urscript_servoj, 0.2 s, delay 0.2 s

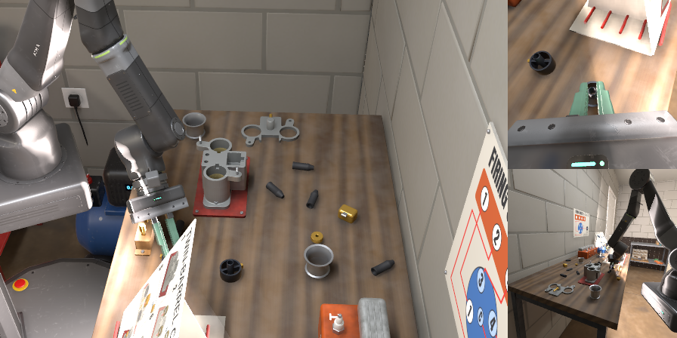R joints 46 41 110 77 -29 137, 285 -399 43, 4 -70 -71, -100 -5 0, 13. Torso joints 482. Base. Camera 117 -1260 1028, 28 69 -67, 93 -37 0
servoj([0.7943, 0.7095, 1.9121, 1.3452, -0.4999, 2.3865])
rq_move(226)
set_torso([0.482])
set_base([0.000, 0.000, 0.0000])

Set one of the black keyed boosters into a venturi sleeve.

servoj([0.8556, 0.5120, 1.8947, 1.6893, -0.4448, 1.9198])
rq_move(255)
set_base([0.000, 0.000, -0.0001])
